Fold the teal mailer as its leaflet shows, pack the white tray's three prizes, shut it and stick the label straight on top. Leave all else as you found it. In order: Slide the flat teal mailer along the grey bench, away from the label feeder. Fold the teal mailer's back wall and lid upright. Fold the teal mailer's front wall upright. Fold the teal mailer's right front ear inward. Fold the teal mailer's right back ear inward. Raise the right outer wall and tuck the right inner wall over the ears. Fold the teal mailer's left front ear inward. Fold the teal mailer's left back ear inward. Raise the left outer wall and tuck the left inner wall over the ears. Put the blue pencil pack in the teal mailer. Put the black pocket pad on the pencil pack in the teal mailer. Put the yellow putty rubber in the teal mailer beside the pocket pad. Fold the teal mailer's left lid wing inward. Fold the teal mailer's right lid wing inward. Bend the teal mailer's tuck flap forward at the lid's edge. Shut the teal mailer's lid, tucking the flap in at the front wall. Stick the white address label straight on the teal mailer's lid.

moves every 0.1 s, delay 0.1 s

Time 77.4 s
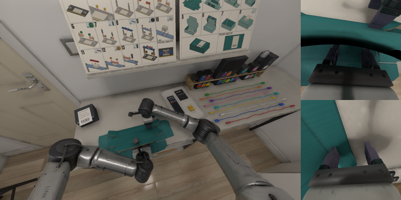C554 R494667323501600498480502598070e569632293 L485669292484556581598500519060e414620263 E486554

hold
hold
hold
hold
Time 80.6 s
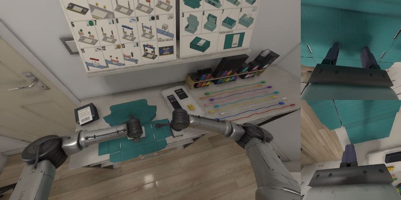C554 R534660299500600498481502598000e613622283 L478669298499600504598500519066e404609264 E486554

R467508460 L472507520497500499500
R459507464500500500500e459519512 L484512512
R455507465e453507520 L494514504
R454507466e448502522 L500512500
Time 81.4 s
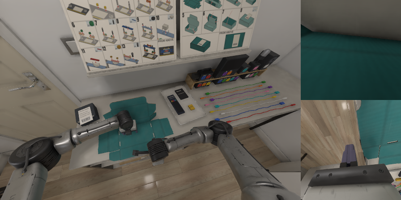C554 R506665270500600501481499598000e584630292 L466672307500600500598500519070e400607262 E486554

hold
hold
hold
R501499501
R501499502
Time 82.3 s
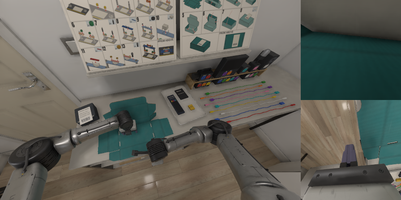C554 R506665270500600500481500598000e584630292 L466672307500600500598500519070e400607262 E486554

R493520510500492500500
R494522510500493500500
R497516507
R499509505
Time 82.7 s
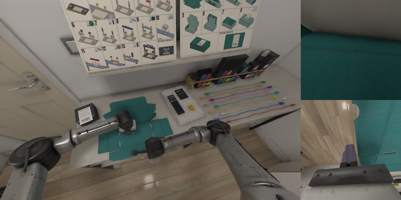C554 R503672273500600500473500596000e583631292 L466672307500600500598500519070e400607262 E486554

R499502506
R499500506
R499499506
R499497505
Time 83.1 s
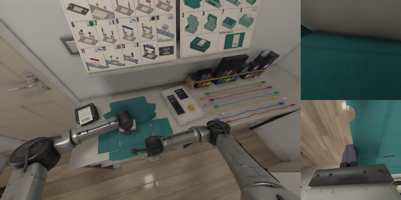C554 R503674275500600500473500596000e583631292 L465672307500600500598500519070e400607262 E486554

R499494505
R498490504502500500500
R498487505503500501500
R497485507507500502500
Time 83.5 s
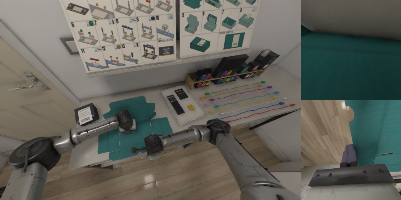C554 R503671276501600501473500596000e582630293 L465672307500600500598500520070e400607262 E486554

R497484509511500504500
R495483513514500505500
R494484516515500505500
R493486520512501504500
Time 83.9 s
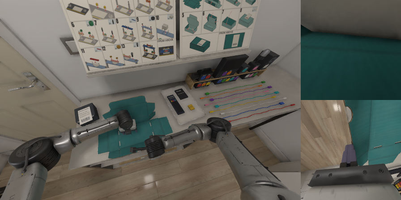C554 R502665279496599514473485595000e582628294 L465672307500600500598500520070e400607262 E486554

R492488522509501503500
R492491526
R492495527
R493500525
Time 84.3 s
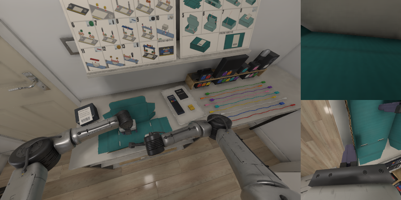C554 R499661288493597524474475593000e581624297 L465672307500600500598500520070e400607262 E486554

R494505522
R495509519
R496512516
R497514513
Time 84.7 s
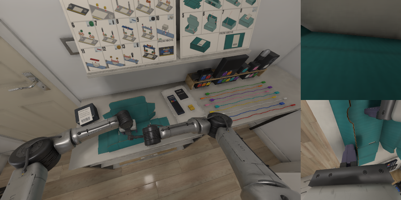C554 R497662296493597525474474593000e581622298 L465672307500600500598500520070e400607262 E486554

R498516510
R499516507
R500518505
R500522505
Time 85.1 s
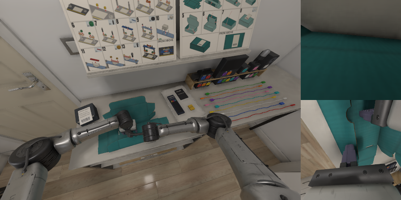C554 R495666300493597525474474593000e580623298 L465672307500600500598500520070e400607262 E486554

R500524505
hold
R501521503
R501520502
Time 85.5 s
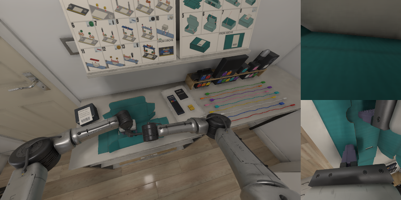C554 R495667301493596526474473593000e580623297 L465672307500600500598500520070e400607262 E486554

hold
hold
hold
hold
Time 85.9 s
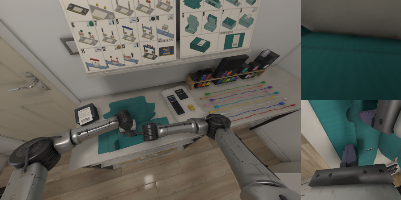C554 R495669302492596526474473593000e580624297 L465672307500600500598500520070e400607262 E486554

hold
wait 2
R503500495
R504487490
R506481481
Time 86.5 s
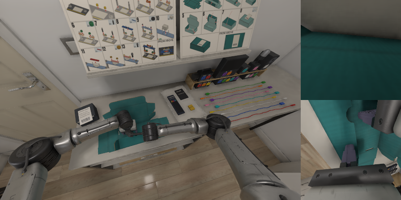C554 R495668301492596526474473593000e580624297 L465672307500600500598500520070e400607262 E486554

R508480474e502494503
R512486467
R516491463
R518497465498504501500
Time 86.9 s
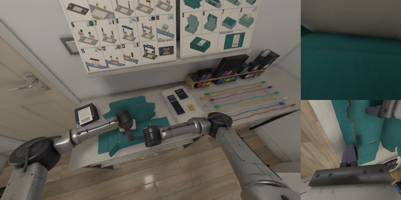C554 R498660293493596525474474593000e581622298 L465672307500600500598500520070e400607262 E486554

R516501473496508502500
R512504484493512504500
R509504493491514504500
R508504497490516505500
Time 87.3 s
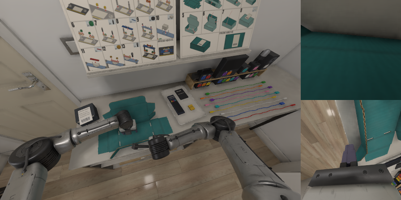C554 R504660282492597521484478596000e586626294 L465672307500600500598500520070e400607262 E486554

R507504497490516505500
R507504497491516505500
R507504498491516505500 L501508495
R507504498491517506500 L499500488500498500500
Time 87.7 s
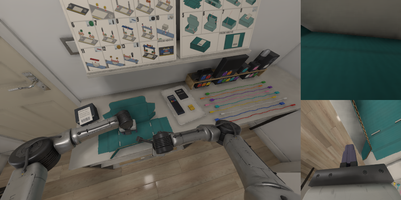C554 R507661281489599510508491599000e592629290 L465672307500600500598500520070e400607262 E486554

R507503497490517506500 L498492480500495500500
R506504496490516505500 L498494481500495500500
R505503499491516505500 L498502489500496500500
R506503501491516505500 L499511495
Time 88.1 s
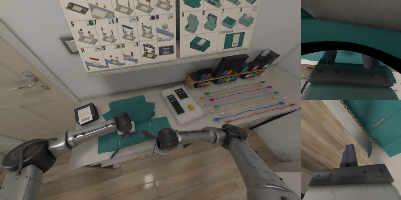C554 R510662280482598499531506595000e599631286 L465670302500600500597500525070e397606260 E486554

R507503499491516506500 L500513497
R506504499491516506500 L501510499
R506504499491516505500
R507503499491516505500
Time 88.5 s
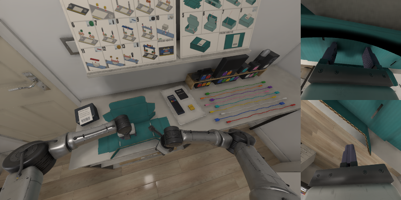C554 R512664280473596492551521584000e605633280 L464672301500600500596500527070e396608259 E486554

R507503499490516505500
R507503499490516506500
R506503499491516506500
R507502499491516505500
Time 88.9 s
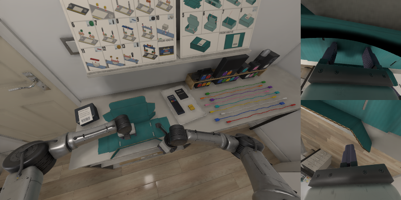C554 R514665280464592486566536566000e612634275 L464672301500600500596500527070e397608259 E486554

R506502499491516505500
R507502500491517505500
R507502499491516505500
R507502499490516506500
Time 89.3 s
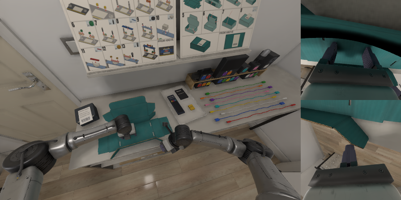C554 R517666280454587485576548544000e618634269 L464672301500600500596500527070e397608259 E486554

R506503500491515505500
R504502500495510503500
R502500500498504501500
hold
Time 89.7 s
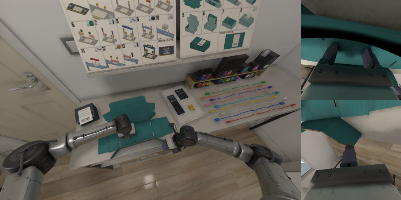C554 R519667280445582485579557522000e623634263 L464672301500600500596500527070e396608259 E486554

hold
R500502512
R499503526
R502506535500499500500
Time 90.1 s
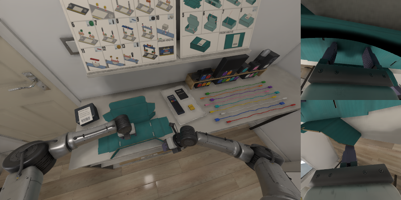C554 R519667281445582485579557521000e622633264 L464672301500600500596500527070e397608259 E486554

R505509535500498500500
R501505535
R491499535
R478496528e474504521
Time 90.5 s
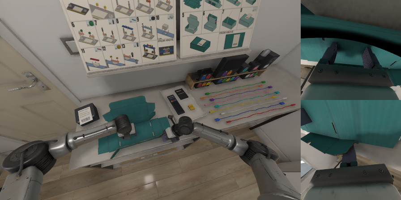C554 R519669296445582483579557523000e619633269 L464672301500600500596500527070e396608259 E486554

R469497518e469506521
R466498505
R469500495
R478501487
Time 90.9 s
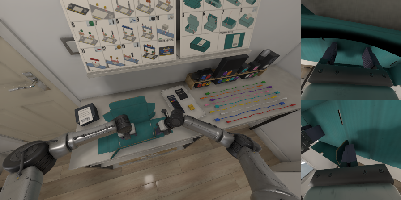C554 R508668304445582483579557523000e607636276 L464672301500600500596500527070e397608259 E486554

R487501485
R495501488
hold
hold
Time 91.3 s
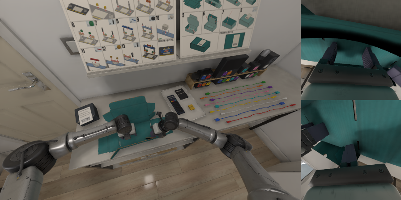C554 R501668299445582484579557523000e602638277 L464672301500600500596500527070e397608259 E486554

R503500501
R512500511
R523498523
R532494529
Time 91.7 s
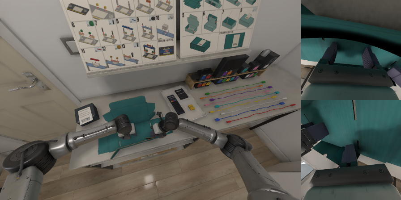C554 R502668300445582484579557523000e603638277 L464672301500600500596500527070e397608259 E486554

R534489530
R531485535501500500500
R524482541502500500500
R514485542505500501500
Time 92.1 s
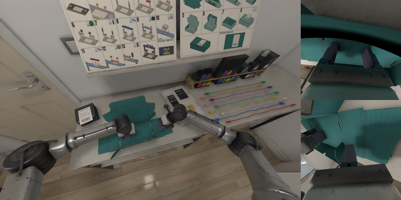C554 R515664313445582484579557523000e610631278 L464672301500600500596500527070e397608259 E486554

R504491541510500503500
R496496539515500504500
R491499538518500505500
R489500537519500505500
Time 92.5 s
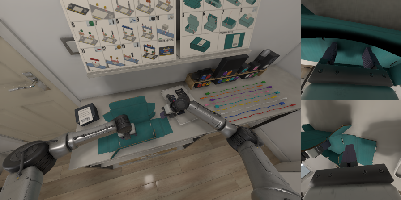C554 R517660331442581494576557530000e608628282 L464672301500600500596500527070e397608259 E486554

R488501536518501505500
R487502532517501505500
R483505525515500504500
R477512510510500502500
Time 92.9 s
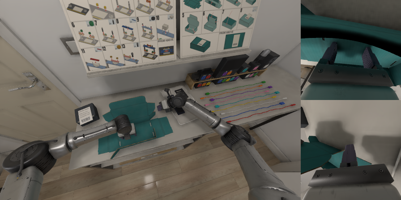C554 R512660345436576514572553544000e602631284 L464672301500600500596500527070e397608259 E486554

R472518495505500501500
R480517482
R495512475
R511507473
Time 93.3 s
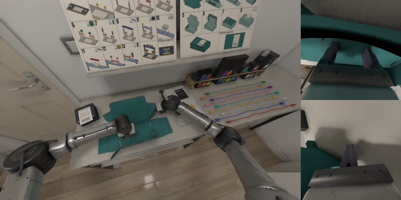C554 R502666345434572521571551549000e596635284 L465672301500600500596500527070e397608259 E486554

R520505472
R520503468
R513502464e525500483
R499501464
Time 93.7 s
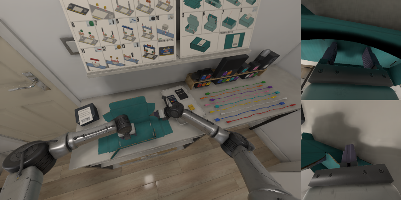C554 R508668334434573521571550549000e605637277 L464672301500600500596500527070e396608259 E486554

R486500468
R474500476
R470501485
R472500497
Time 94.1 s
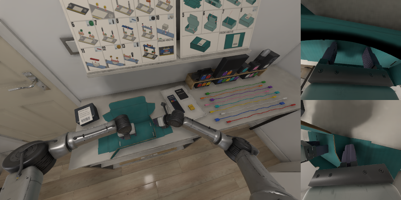C554 R504668321434573521571550549000e606639273 L464672301500600500596500527070e396608259 E486554

R478500504
R488500505
hold
R501500501
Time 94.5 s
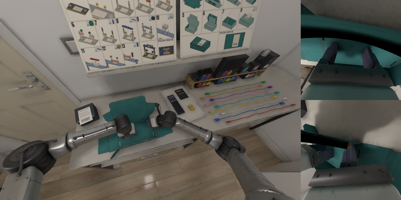C554 R494668321434573521571551549000e598642275 L464672301500600500596500527070e397608259 E486554

hold
R504500500
R517500496
R531500493
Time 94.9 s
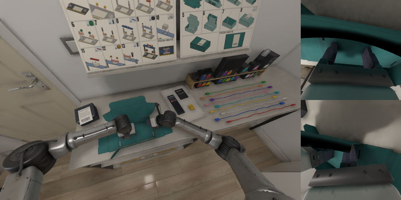C554 R494667321434573521571550549000e598642275 L464672301500600500596500527070e397608259 E486554

R538499497497502496500
R536499503494503492500
R531497506492503488500
R529498503492503485500
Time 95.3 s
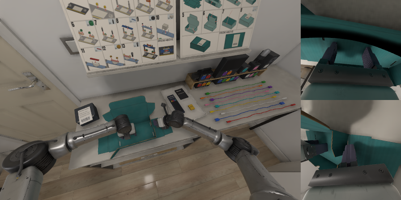C554 R508667320439577519575548545000e608638273 L464672301500600500596500527070e396608259 E486554

R528499500492503483500
R528501499493502482500
R528501499494501481500
R528501499494501481500
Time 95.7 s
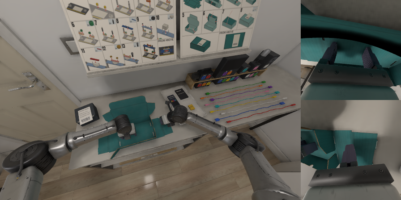C554 R519666321458590513586535538000e611632277 L464672301500600500596500527070e397608259 E486554

R528501500494502481500
R528501500494501482500
R528501499494501482500
R527500499494501482500
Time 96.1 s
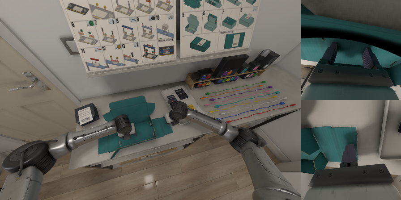C554 R530667321483598505593514534000e610628281 L464672301500600500596500527070e397608259 E486554

R518500500496501488500
hold
hold
hold
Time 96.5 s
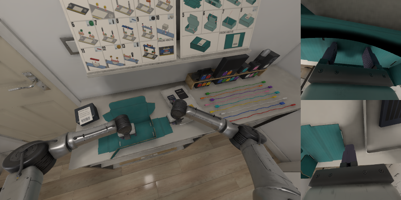C554 R537667321500600500594500533000e610625283 L464672301500600500596500527070e397608259 E486554

hold
R501500499
R501501498
hold
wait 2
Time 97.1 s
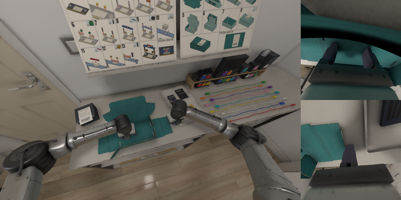C554 R537667321500600500594500533000e610625283 L464672301500600500596500527070e397608259 E486554

R501509499
R501517498
R501517497
R500509498
R497504499
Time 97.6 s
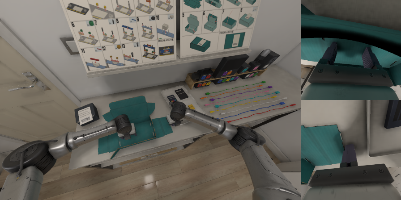C554 R537672320500600500594500533000e610627282 L464672301500600500596500527070e397608259 E486554

R494501498
R492501497
R492501497501501500500
R496498498504501501500
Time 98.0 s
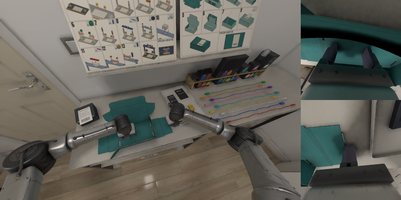C554 R535673320500600500594500533000e608628282 L464672301500600500596500527070e396608259 E486554

R496495498507500503500
R496491498511500507500e513495494
R495487498513500511513
R493483497508502515500 L501510498
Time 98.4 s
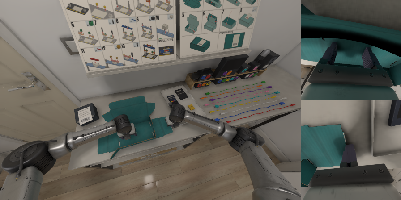C554 R535671320498600509595499531000e610628281 L464672301500600500596500527070e396608259 E486554

R491482496500504517526
R490482495496503519500
R490483495495501520500
R489485495494500520500
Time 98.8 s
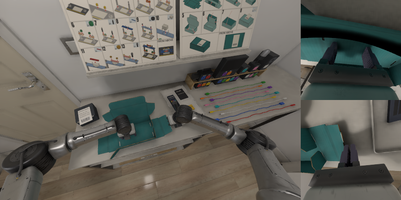C554 R533664319477596515594519527009e617626277 L464672301500600500596500527069e396608259 E486554

R488485495494500519521
R486485494494500519500
R483486493493499519518
R479490492492498518500
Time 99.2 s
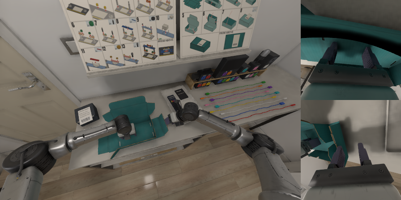C554 R528657318452587507586545524039e621626274 L464672301500600500596500527069e396608259 E486554

R475494492491497516515
R473501491492496512500
R474506492493495507500
R478510493493495503500
